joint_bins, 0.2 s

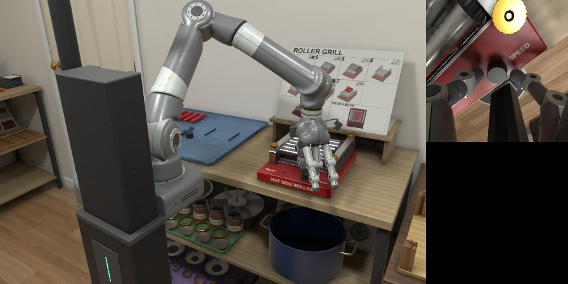R joints -17 41 -75 117 26 71 30, 398 -309 72, 0 0 -100, -66 -76 0, 40, tips 0 -33 176, 30 112 167, 0 31 178, -30 118 163. Torso joints 696. Base. Camera -592 -725 620, 72 58 -39, 61 -79 -5

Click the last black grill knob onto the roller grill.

127 127 126 127 125 130 129 70 128 128 128 128 132 125 128 128 128 128 129 127 128 128 128 128
